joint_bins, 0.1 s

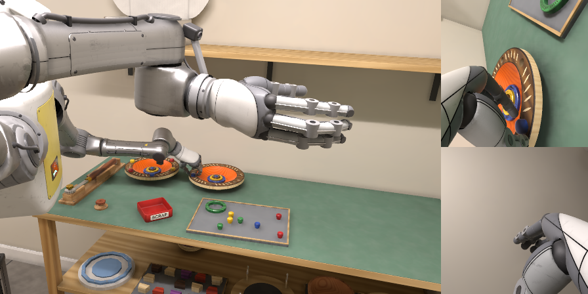R joints 13 119 11 128 -138 80 5, 552 -477 637, 100 -1 0, -1 -99 -13, 104, tips 9 -10 133, 25 112 135, 7 113 135, -11 113 131. L joints 1 51 -11 100 25 -46 -11, 591 567 61, 24 48 -85, -90 43 -1, 15, tips 15 -28 134, 16 -73 135, 7 -46 80, -11 -43 71. Torso joints 849. Base. Camera 285 -930 749, 26 90 -34, 96 -26 4

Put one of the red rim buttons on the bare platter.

128 128 128 128 128 128 128 255 128 128 128 128 128 128 128 128 128 128 128 128 130 130 128 131 130 124 129 43 128 128 128 128 128 128 128 128 128 128 128 128 128 128 128 128
